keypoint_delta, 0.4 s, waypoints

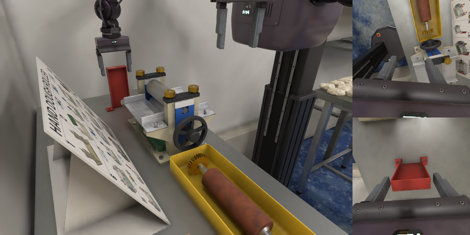R -227 235 825, 0 100 0, -88 0 -48, 89. L 125 78 479, 0 100 0, -99 0 -15, 60. Base. Camera 391, 0 47 88, 100 1 0

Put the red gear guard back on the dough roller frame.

R500502501478500486522500510 L500500500500501500500501498 B500500500
